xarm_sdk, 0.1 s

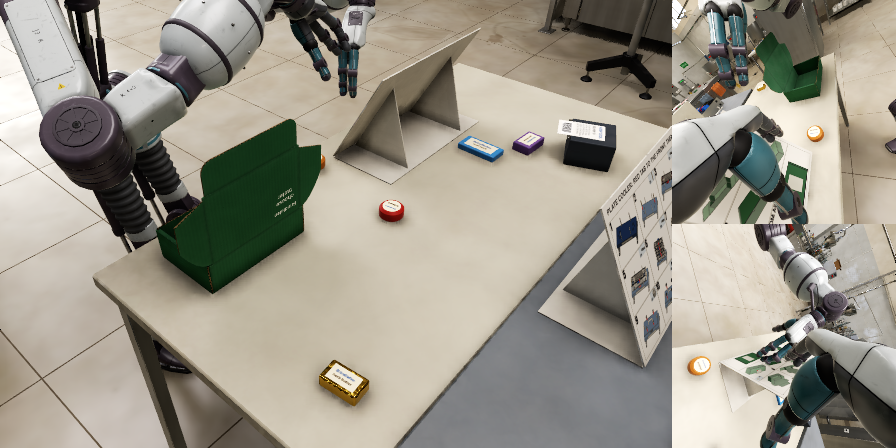R 565 -47 1115, 49 -1 -87, 0 100 -1, 119, tips 21 -14 152, 30 130 154, 5 130 155. L 570 145 989, 1 0 -100, -7 100 0, 119, tips 22 14 152, 30 -130 154, 6 -131 155. Base. Camera 818 -1194 1618, -16 76 -63, 98 21 0
right.set_servo_cartesian([565.0, -46.7, 1115.3, -179.6, 29.6, 180.0])
right.set_gripper_position(850)
right.move_thumb(21.1, -13.7, 151.8)
right.move_index(29.6, 129.6, 153.6)
right.move_middle(5.4, 130.1, 154.7)
left.set_servo_cartesian([569.5, 145.4, 988.6, -179.9, 0.6, -175.7])
left.set_gripper_position(850)
left.move_thumb(21.7, 14.0, 151.8)
left.move_index(30.1, -129.7, 153.6)
left.move_middle(5.5, -130.5, 154.7)
base.move(0.0, 0.0, 0.0)

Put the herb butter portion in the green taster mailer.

right.set_servo_cartesian([569.7, -59.0, 1112.8, -179.6, 29.6, 180.0])
right.set_gripper_position(847)
right.move_thumb(21.2, -10.3, 152.8)
right.move_index(29.6, 125.1, 154.6)
right.move_middle(5.5, 128.1, 154.7)
left.set_servo_cartesian([565.8, 134.4, 987.5, -179.8, 0.6, -173.9])
left.set_gripper_position(849)
left.move_thumb(21.7, 10.0, 153.3)
left.move_index(30.1, -127.8, 154.1)
left.move_middle(5.5, -128.0, 154.7)
base.move(-0.2, 0.0, 0.0)
